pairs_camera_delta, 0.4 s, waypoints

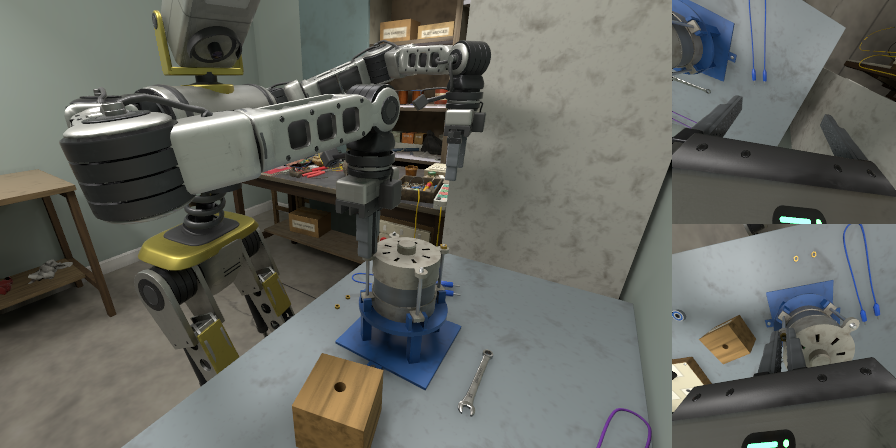R 51 37 522, 2 92 40, 55 -34 76, 9. L 255 -120 703, 2 92 39, 43 -36 83, 110. Base. Camera 426, -2 -92 -39

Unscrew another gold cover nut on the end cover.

R: position x=+1 y=-1 z=-1 rotation rx=-1.1 ry=-46.8 rz=-20.0 grip=-9 | L: position x=+0 y=+0 z=+0 | base forward=+0 left=+0 turn_left=+0.0
